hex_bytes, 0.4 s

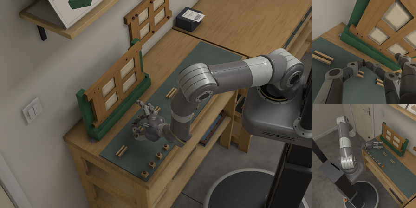R -152 1408 1135, -66 47 59, 35 -50 79, 7, tips 0 -16 175, 30 94 176, 0 14 178, -30 105 172. Base. Camera 1505, -4 75 66, 100 5 0

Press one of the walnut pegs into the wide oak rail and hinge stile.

92F703A7B722A51AAAFFF800800800800800800800800800800800800800800800
